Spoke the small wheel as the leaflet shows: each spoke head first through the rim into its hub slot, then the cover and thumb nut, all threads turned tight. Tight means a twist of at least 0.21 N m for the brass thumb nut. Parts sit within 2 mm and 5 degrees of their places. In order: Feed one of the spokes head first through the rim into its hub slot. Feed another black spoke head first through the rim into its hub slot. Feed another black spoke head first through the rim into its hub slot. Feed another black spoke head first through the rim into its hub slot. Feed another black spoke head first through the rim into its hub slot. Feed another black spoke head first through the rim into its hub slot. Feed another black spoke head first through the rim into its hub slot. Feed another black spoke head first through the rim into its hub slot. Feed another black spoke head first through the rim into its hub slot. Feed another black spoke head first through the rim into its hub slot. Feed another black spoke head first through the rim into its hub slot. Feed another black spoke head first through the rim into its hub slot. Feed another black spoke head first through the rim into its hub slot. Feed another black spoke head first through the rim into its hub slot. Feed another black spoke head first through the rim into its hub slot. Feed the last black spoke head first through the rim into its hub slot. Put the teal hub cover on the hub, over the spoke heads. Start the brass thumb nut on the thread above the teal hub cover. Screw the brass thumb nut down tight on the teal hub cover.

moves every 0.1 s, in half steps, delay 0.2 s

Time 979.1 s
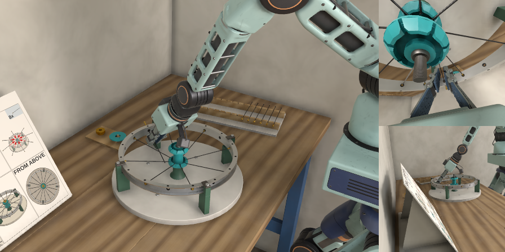C531 R481669514463579549420500439013e542541446

hold
hold
hold
hold
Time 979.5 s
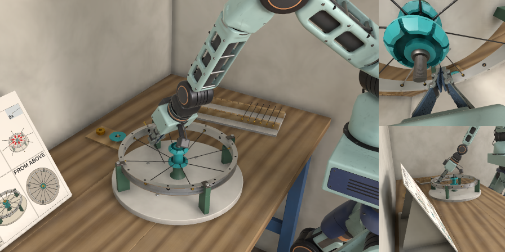C531 R481669514463579549420500439001e542541446

hold
hold
R502498500497500497500
R502498500492500492500
R500496498486500489500
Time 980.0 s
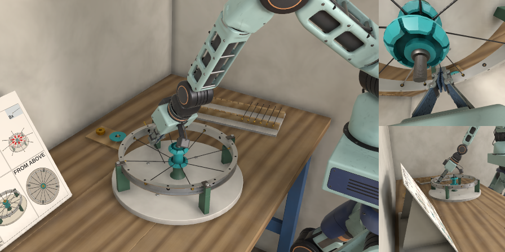C531 R481669514463579549420500439000e542541446

R500494498481500485500
R500492498475500482500
R500490498472500479500
R500490500472500479500
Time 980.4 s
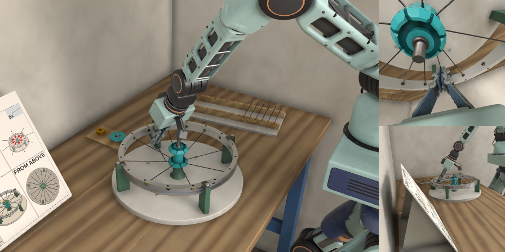C531 R481667514471588539421500439000e542544441

R500490500470500479500
R502490500470500477500
R500488502470500477500
R500488502470500479500
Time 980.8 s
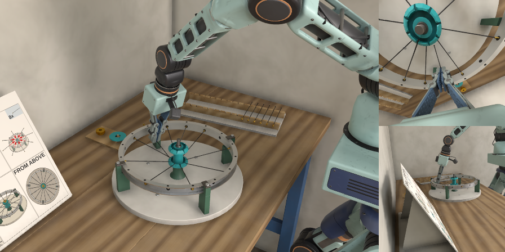C531 R481665513486597518420500439000e538547448

R500490502470500479500
R498490502470500479500
R498492502470500479500
R503492497477500484500
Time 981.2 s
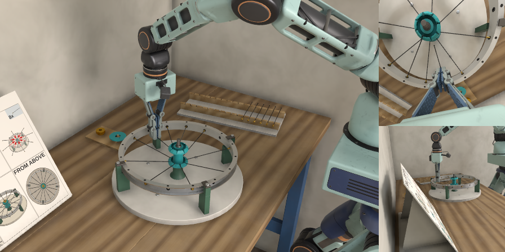C531 R481662514501600499420501439000e534551458

R508492492486502491500
R509492486493500496500
R511496486
R511496486500500500500
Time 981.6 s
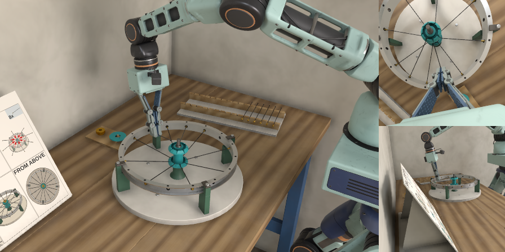C531 R482660513514597482420501440000e530557470

R511498486502500500500
R507502489507500504500e505486468
R504504493509500506500
R503502495505500503500
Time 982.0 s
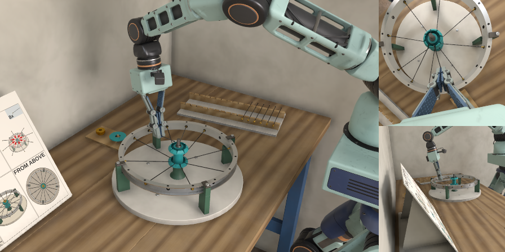C531 R484660510513598483420500439000e532554465

hold
hold
R503500495500500500510
R503500495500500500506
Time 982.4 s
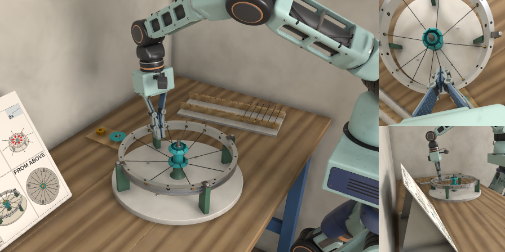C531 R484660510510599487420500439000e532553463

hold
hold
R500498502
R501486504500498500500
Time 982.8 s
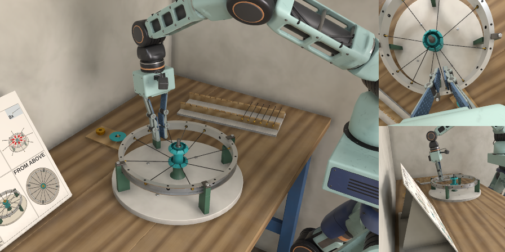C531 R485660509510599487421500439012e533552462

R508474512500492502500
R527464533499472506500
R552460553498448508500
R573468566500430510500
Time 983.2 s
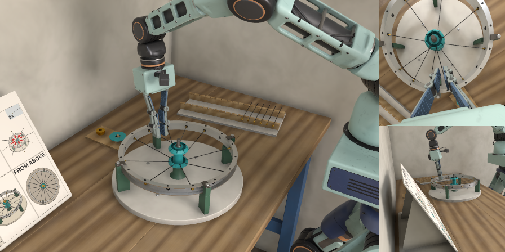C531 R485657510510599487422500437012e534550463

R586482573499420512500e541448538
R590494574500418510500
R588502573500418508500
R586508573500418508500
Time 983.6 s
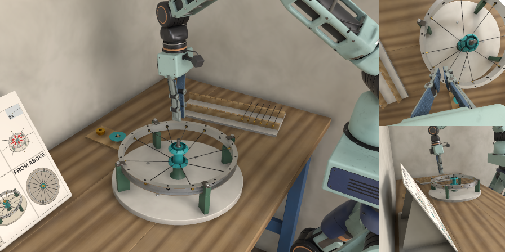C531 R503651526507599491469493405012e544536473

R588512573500416508500
R590516572503416507500e540478558
R590520572503416507500e540484558
R590524572503416507500e543490565
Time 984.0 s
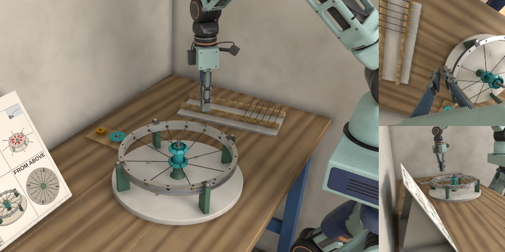C531 R520653540505600494524493403012e551531484

R586526571503418505500
R579536565505424505500
R564544552503438503500
R538542531502462500500
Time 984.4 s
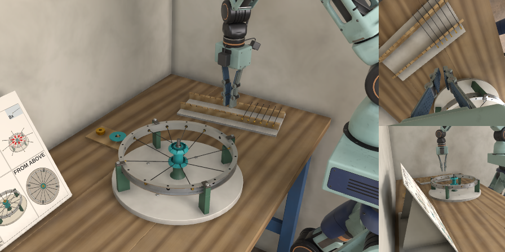C531 R539658556502600497577497436012e561528498

R515534514502484500500
R503518503
hold
hold
